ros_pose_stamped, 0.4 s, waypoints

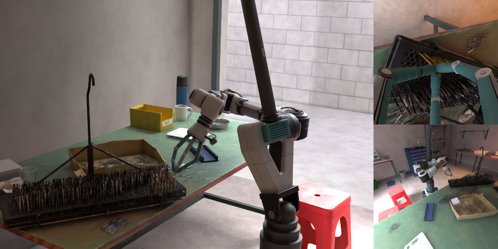R 339 252 144, 14 54 -83, 32 77 56, 1, tips 0 -5 199, 7 3 200, -8 4 200. Base. Camera -1056 1460 843, 71 -65 -27, -67 -74 1
pose: {position: {x: 0.3389, y: 0.2517, z: 0.1443}, orientation: {x: 0.176, y: 0.939, z: 0.293, w: 0.020}}
gripper: {position: 0.0013}
thumb: {thumb_x: 0.0000, thumb_y: -0.0050, thumb_z: 0.1991}
index: {index_x: 0.0067, index_y: 0.0029, index_z: 0.1996}
middle: {middle_x: -0.0079, middle_y: 0.0041, middle_z: 0.1996}
base: {forward: 0.0000, left: 0.0000, turn_left: 0.000}

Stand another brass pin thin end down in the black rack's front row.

pose: {position: {x: 0.3392, y: 0.2520, z: 0.1219}, orientation: {x: 0.179, y: 0.938, z: 0.297, w: 0.022}}
gripper: {position: 0.0000}
thumb: {thumb_x: 0.0000, thumb_y: -0.0049, thumb_z: 0.1988}
index: {index_x: 0.0032, index_y: 0.0025, index_z: 0.1983}
middle: {middle_x: -0.0050, middle_y: 0.0033, middle_z: 0.1988}
